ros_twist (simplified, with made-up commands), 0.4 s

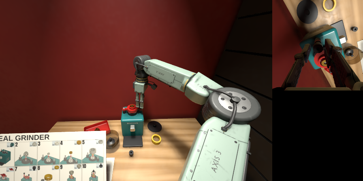R 721 164 223, 0 0 -100, -100 5 0, 34. Base. Camera 242 30 577, 83 29 -47, 33 -94 0

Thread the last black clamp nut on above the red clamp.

twist: {linear: {x: -0.015, y: 0.000, z: 0.059}, angular: {x: 0.00, y: 0.00, z: 0.41}}
gripper: {position: 0.036}
cmd_vel: {linear: {x: 0.000, y: 0.000}, angular: {z: 0.000}}
